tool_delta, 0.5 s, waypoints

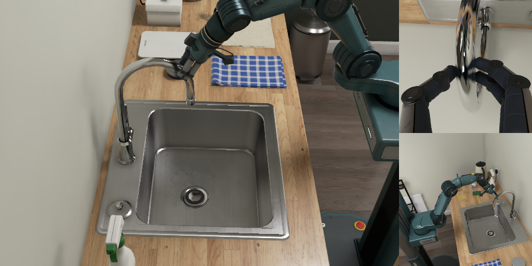R -32 797 1045, -53 83 17, -6 17 -98, 18, tips 0 -16 121, 10 16 122, -10 16 123. Camera 2031, 1 70 71, 100 -2 0

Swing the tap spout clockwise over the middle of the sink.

R500524495509502513485t500515494i500489496m500489496
